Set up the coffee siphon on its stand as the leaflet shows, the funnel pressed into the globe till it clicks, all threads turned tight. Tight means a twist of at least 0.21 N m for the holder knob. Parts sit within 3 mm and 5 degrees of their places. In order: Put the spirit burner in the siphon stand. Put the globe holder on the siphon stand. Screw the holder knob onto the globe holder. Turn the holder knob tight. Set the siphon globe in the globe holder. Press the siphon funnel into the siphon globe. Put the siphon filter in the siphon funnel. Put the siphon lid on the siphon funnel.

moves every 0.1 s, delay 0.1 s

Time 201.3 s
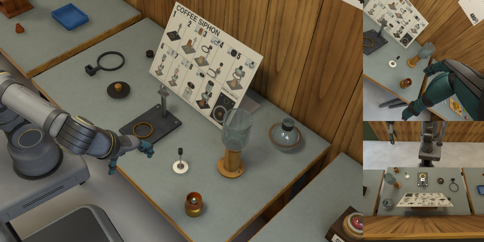C549 R470710402500600500582500557081t513490603i518589604m503590605e385660428

hold
R506504505500503500500t500501500i500499500
R515509512500508500500t500511503i500493502m500496501
R527517522500515500500t500502501i500498501m500497500
R538525529500521500500t500502501i500498501m500496500
R545532533500523500500
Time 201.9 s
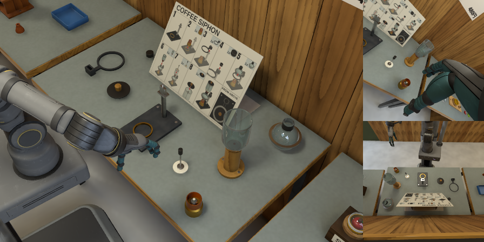C549 R475713406500600500587500549079t513495605i518585605m503587606e386660429

R548538533500524500500
R548543530500522499500
R547548525500520499500
R544553518500518499500
R541557511499516499500
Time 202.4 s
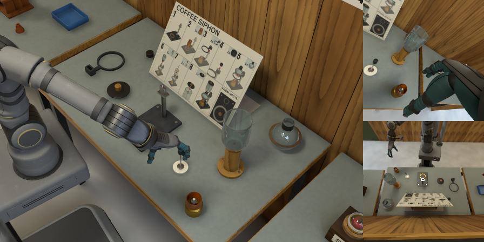C549 R494728419499600501598500520079t513494605i518585606m503585605e398659437

R536561503499514499500
R531564497499511499500
R525567491500509500500
R520568488500507500500
R515561488
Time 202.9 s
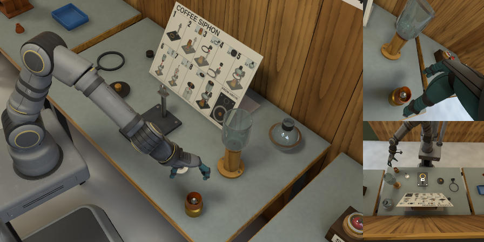C549 R507753419499600500600501503079t513494605i518585606m503585605e421665448

R510550490500503499500
R506534493
hold
hold
hold
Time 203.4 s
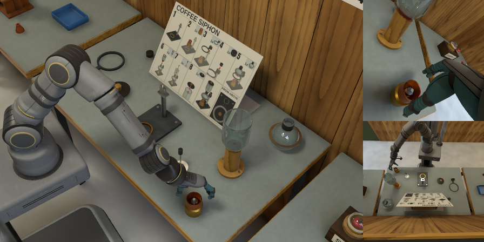C549 R511769416500600500600500500079t513494605i518585606m503585605e433672446

R500501500
hold
hold
R501511500t500503500i500499500m500497500
R501521501t500509500i500494500m500492500
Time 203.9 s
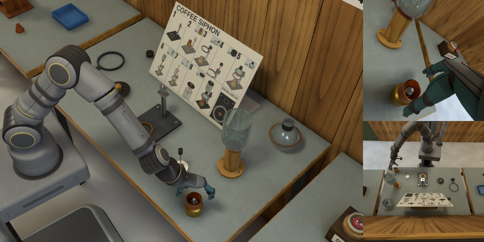C549 R511769416500600500600500500079t513494605i518585606m503585605e434673445

R501529501t500511500i500491500m500488500
R501529500t500510500i500490500m500488500
R500520500t500510500i500491500m500488500
R500511500t500511500i500491500m500488500
R500504500t500510500i500491500m500495500
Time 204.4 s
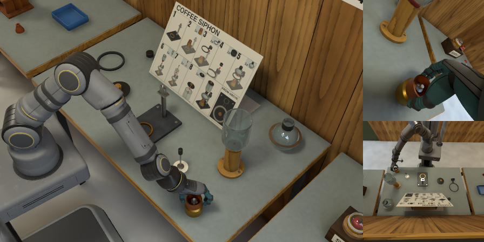C549 R511779416500600500600500500050t513508605i518572606m503569605e438677444

Rt500503500i500491500m500495500
Rt501511498i500496499m500496498
Rt502526493i499488497m500490497
Rt503538487i499480495m500487496
hold
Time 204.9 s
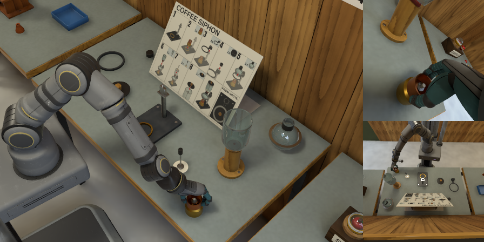C549 R511779416500600500600500500040t513514604i518566605m503566605e439677444

Rt503537486i499475493m501482495
Rt502536487
R499493501500497500500t501528492i500481496m501485497
R497480503500492500500t500521495i500487498m501489498
R490467511500482500500t499516497i500491499m501491499
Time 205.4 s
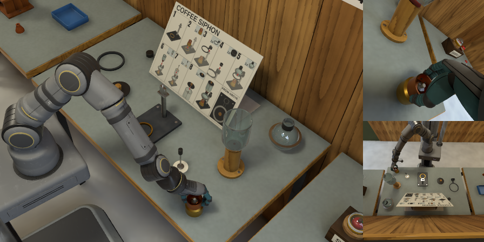C549 R511778416500600500600500501039t514514605i518566605m502565606e439677444

R478459522500471500500t499513498i499493499m501492498
R465460535500463500500t499511498i500494499
R456466544500458500500t500513498i500493499m501491498
R452476552500456501500t500520496i500490498m501490497
R452485556500455501500t502529492i499484497m501487496
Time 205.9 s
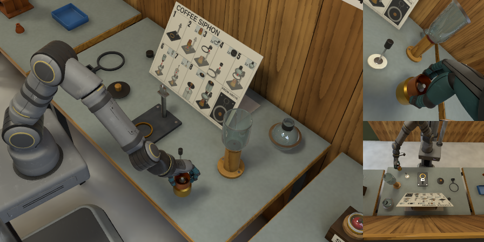C549 R500764427501600500591499542040t513512605i518566605m503565606e427668443

R454493560500455501500t502533490i499482496m501486496
R457500563500456501500i499481496m501485496
R462506566500456501500
R466510568501456501500t502531491i499482496
R470511570501456501500t502529492i499484497m501486496
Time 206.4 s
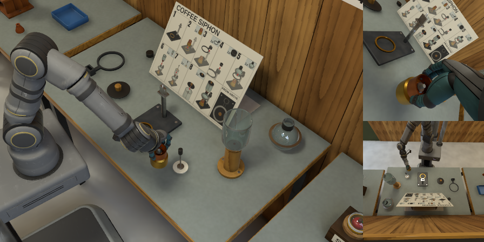C549 R482762451501600499550501586039t512513604i519565605m503565606e416663444

R472511571501456501500t502525494i499487498m500488497e511506520
R474511571500456500500t502522495i498489498m500489497
R475510571500457500500t502520496i498490498m500490497
R477510564500461500500t502518497i499491499
R481507553501468500500t501517497
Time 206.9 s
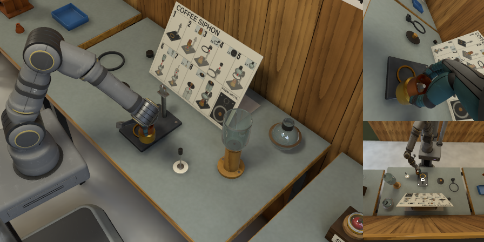C549 R471766479501600499492501600040t513513605i518565605m503565606e420665451

R487505536501478500500t501519496
R493503520t501523495i499489498m501489497
Rt501526494i499486497m501488497
Rt501528493i499484497m501487497
Rt501529492
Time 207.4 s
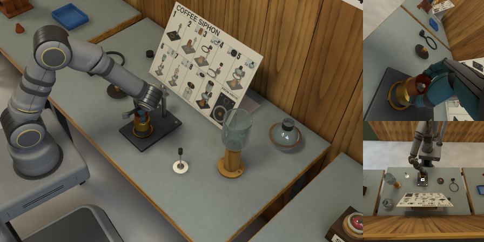C549 R467768491500600500468500595039t513513605i518565605m503564605e423667456

R500500500m501487496
R500501500t501527493i499486497
R499507500501499499500
R499514499501499498500t501525494i499487497m501488496
R499518499t501523495i499488498m501489497
